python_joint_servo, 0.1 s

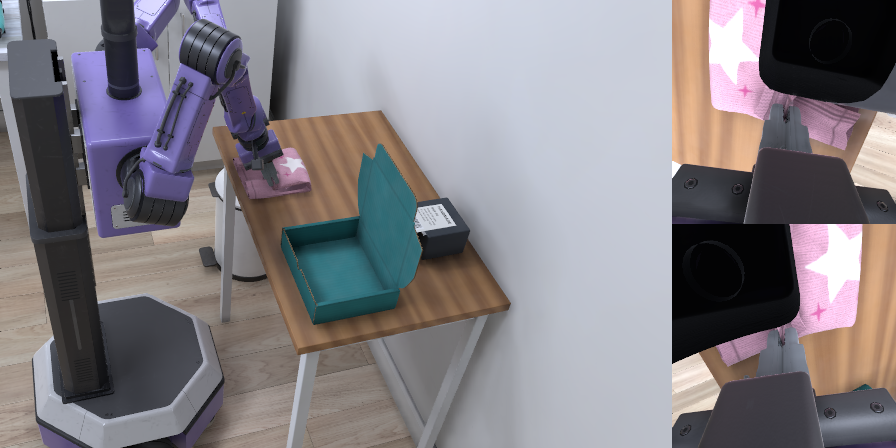R joints 160 -9 47 127 -48 -34 15, 376 -4 45, 37 -1 -93, 93 -1 37, 4. L joints 126 48 56 143 -84 -72 25, 377 106 44, 37 -13 -92, -93 1 -37, 4. Torso joints 607. Base. Camera -65 -1279 1151, 33 66 -67, 93 -33 13
right.servo_j([2.795, -0.161, 0.813, 2.215, -0.843, -0.586, 0.259])
right.gripper.move(0.004)
left.servo_j([2.200, 0.832, 0.986, 2.500, -1.460, -1.256, 0.437])
left.gripper.move(0.004)
torso.move(0.607)
base.move(0.000, 0.000, 0.000)

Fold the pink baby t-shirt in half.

right.servo_j([2.788, -0.161, 0.820, 2.223, -0.868, -0.589, 0.290])
right.gripper.move(0.005)
left.servo_j([2.196, 0.828, 0.981, 2.508, -1.474, -1.256, 0.453])
left.gripper.move(0.005)
torso.move(0.606)
